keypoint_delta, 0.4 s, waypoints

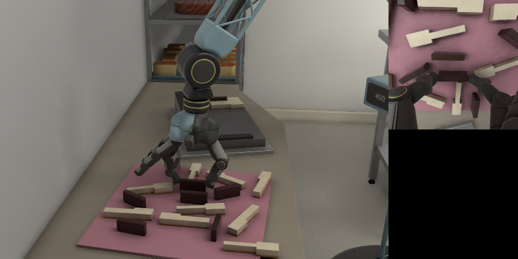R -5 557 1031, -5 100 1, -98 -5 21, 61, tips 0 -42 176, 30 126 155, 0 41 179, -30 126 155. Base. Camera 610, 0 39 92, 100 0 0

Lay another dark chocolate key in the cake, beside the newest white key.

R506432530481499495517500511t500504499i500500500m500494499r500500500 B500500500
